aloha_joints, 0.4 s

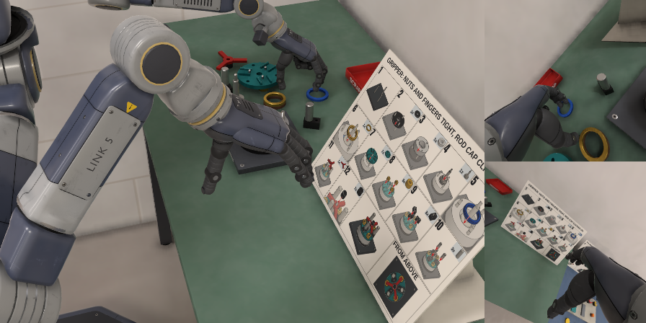R joints 90 71 -50 118 77 -99 15, 375 -380 327, 0 0 -100, 100 0 0, 96, tips 15 -12 123, 21 106 124, 4 106 125, -13 107 122, -28 104 102. L joints 35 58 -74 53 59 -45 -4, 666 219 41, 1 -1 -100, -95 33 -1, 62, tips 15 -8 124, 23 -85 125, 6 -85 125, -10 -40 66, -21 -39 60. Torso joints 657. Base. Camera 199 -974 865, 20 74 -64, 96 -28 -2
[0.607, 1.018, -1.292, 0.924, 1.023, -0.780, -0.078, 0.64, 0.015, -0.008, 0.124, 0.023, -0.085, 0.125, 0.006, -0.085, 0.125, -0.010, -0.040, 0.066, -0.021, -0.039, 0.060, 1.572, 1.238, -0.867, 2.058, 1.350, -1.720, 0.261, 1.00, 0.015, -0.012, 0.123, 0.021, 0.106, 0.124, 0.004, 0.106, 0.125, -0.013, 0.107, 0.122, -0.028, 0.104, 0.102, 0.657, 0.000, 0.000, 0.000]

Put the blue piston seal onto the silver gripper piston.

[0.406, 1.088, -1.177, 0.569, 1.210, -0.719, -0.352, 0.65, 0.015, -0.008, 0.124, 0.023, -0.085, 0.125, 0.006, -0.084, 0.125, -0.010, -0.040, 0.066, -0.021, -0.038, 0.059, 1.575, 1.238, -0.864, 2.062, 1.353, -1.722, 0.261, 1.00, 0.015, -0.012, 0.123, 0.021, 0.106, 0.124, 0.004, 0.106, 0.125, -0.013, 0.107, 0.122, -0.028, 0.104, 0.102, 0.657, 0.000, 0.000, 0.000]
